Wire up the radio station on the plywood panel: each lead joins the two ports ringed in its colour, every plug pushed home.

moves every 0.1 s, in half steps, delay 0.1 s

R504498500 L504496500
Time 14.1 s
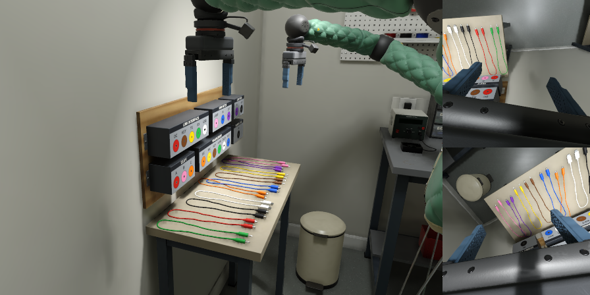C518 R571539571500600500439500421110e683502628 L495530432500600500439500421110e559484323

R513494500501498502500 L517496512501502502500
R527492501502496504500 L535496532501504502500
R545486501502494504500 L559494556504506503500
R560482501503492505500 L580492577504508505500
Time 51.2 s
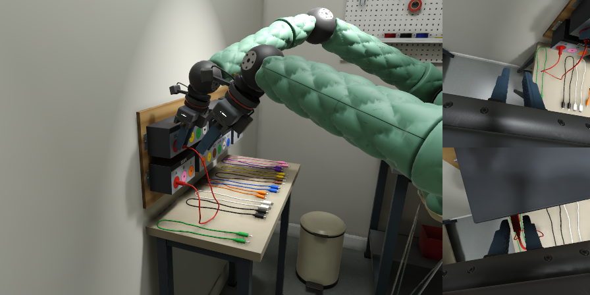C518 R472572476466593514536499593023e587484545 L491556419445581522536500593023e592535305

R546436489498480501500 L545496488500540500500
R566440491500462500500 L557498491499556498500
R591454497500444500500 L567496506496566495500
R609472506500434500500e534484597 L567496526493570494500
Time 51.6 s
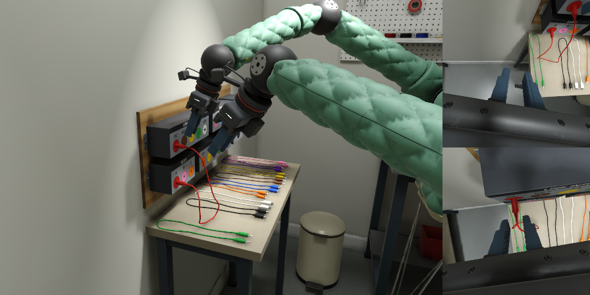C518 R481561474464593509523500597023e592475552 L500556416454581536561500579023e600541300

R618486520499432498500e535496607 L563498541493570494500
R620490525499432498500 L558496548491568495500
R617492529499432498500 L556496553489566496500
R619494532501430497500 L556498558489566496500
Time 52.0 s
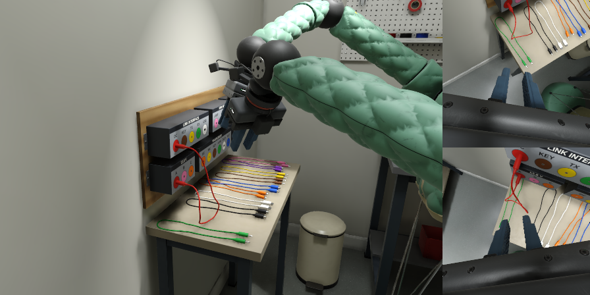C518 R505557477464593490473499596023e603470577 L513556424479585549592501539023e599540301

R620494539501426497500 L557498564488568497500e438458542
R619496546499424498500 L555498569487570500500
R612498555499424498500 L553496575487572501500
R605504559501424497500e531580598 L552502577490570502500
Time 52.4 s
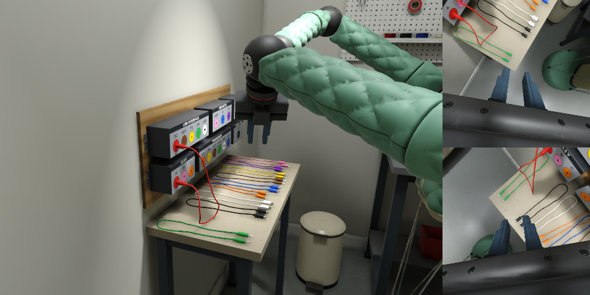C518 R526556484472593476433499574023e612478604 L523556435501589546600500496023e588532308

R590514559501424497500e524582584 L547514575491568504500
R580526562501424497503e520588575 L544530574491568504503
R565544569501424497500 L540550576493570503500
R549560572501426497511 L535566574495568504512e423490585
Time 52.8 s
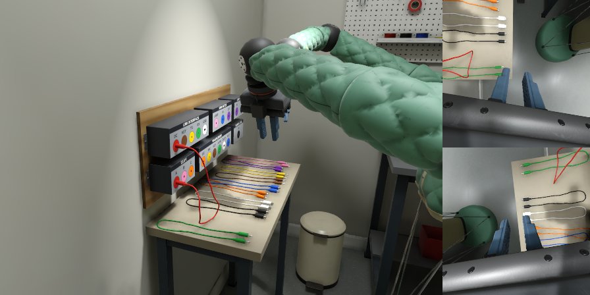C518 R549558498492593465402499520024e620494625 L534560454522593530580500441023e571524323

R538574571506426499500 L529582570497566504500e425498589
R530580568510428502510 L526592565498564505510e429506589
R523582558512432503500 L522596556498560505500e434518586
R518588553516434506510 L520602552500558504510e437528587
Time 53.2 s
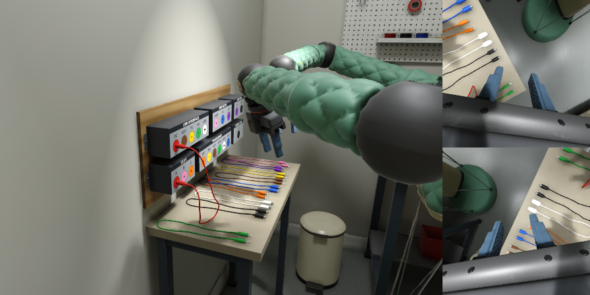C518 R557574513510595469406499466045e622511634 L539577469531594514543500409045e556523340

R512590545516438510500 L512604545500556504500e444532579
R509592538515438513505 L507608539500556504505e449538579
R503596530512436512500 L502612528500556504500e456546571
R494598520507436510500 L494612520500556500500e460550574
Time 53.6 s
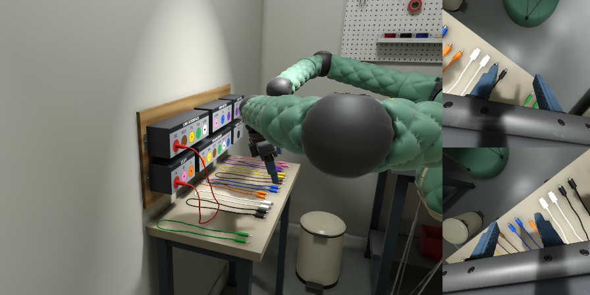C518 R559594524514598486432499426060e620521635 L542601479531595500500500400060e544529356

R481588516501452502500 L479598516496542482500e461552578
R474572515497472495500 L465580519489526463500
R475542512496488491500 L466546516488510459500
R482520509496496491500 L476520511488504466500
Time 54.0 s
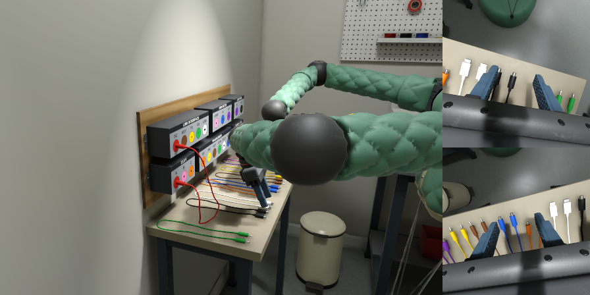C518 R555613527516598493462500407060e616531633 L537622483542590486469500405060e536539371

R493502503497500495500 L489500505493500481500
R501496502499502498500
R503494501
hold
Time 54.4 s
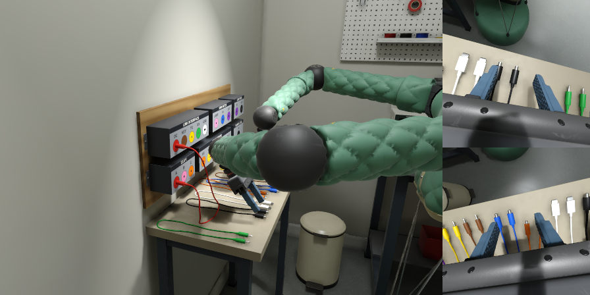C518 R552616528521597491464500407060e614535632 L533625485556580481468500405060e534544378

hold
hold
R502498499 L502498499
R501498497 L501498497
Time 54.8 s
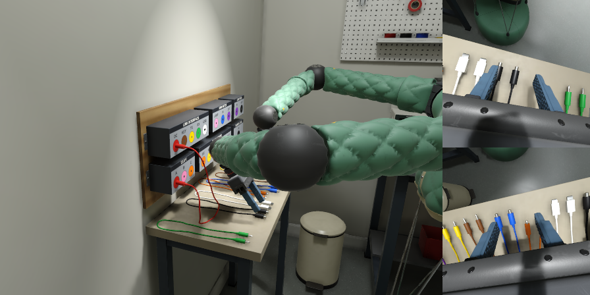C518 R552616528521597491464500407060e614535632 L533625485556581481468500405060e534544378

hold
hold
hold
L503498501500500500463
hold
